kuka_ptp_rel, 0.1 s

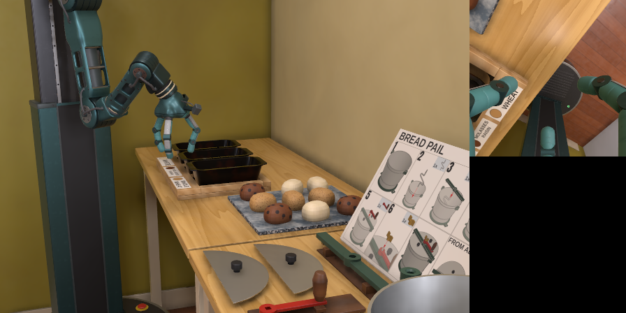R joints -16 2 128 37 -106 135, 350 143 174, 0 0 -100, -19 -98 0, 77, tips 0 -47 153, 41 23 153, -41 23 152. Torso joints 745. Base. Camera 1708 -527 529, -82 52 -24, 54 84 -1

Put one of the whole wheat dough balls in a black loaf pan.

PTP_REL {A1 -0.10, A2 -0.06, A3 0.11, A4 -0.07, A5 0.01, A6 0.07}
GRIP(77.9)
SET_base({forward 26.2, left 0.5, turn_left 2.45})
